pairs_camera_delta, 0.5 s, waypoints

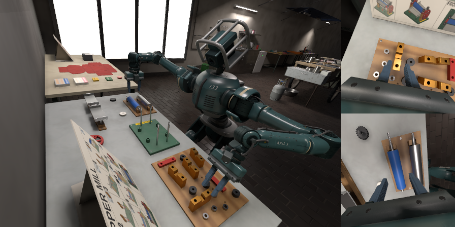R -243 -157 1073, -11 87 48, 82 -19 53, 58. L 132 250 541, -53 84 12, -55 -45 70, 33. Base. Camera 522, 11 -87 -48

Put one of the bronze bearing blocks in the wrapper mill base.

R: position x=+0 y=+0 z=+0 | L: position x=-2 y=+26 z=+12 rotation rx=+0.0 ry=-0.1 rz=+0.1 | base forward=+0 left=+0 turn_left=+0.0
